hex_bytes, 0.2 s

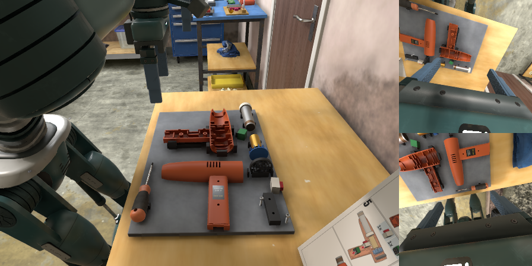R -85 208 476, 0 100 0, 1 0 -100, 110. L -38 151 734, 0 100 0, -1 0 100, 110. Base. Camera 497, -2 57 82, 100 4 0

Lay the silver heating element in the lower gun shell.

8008008008008008000007E08068277FF8007B95D1800800800
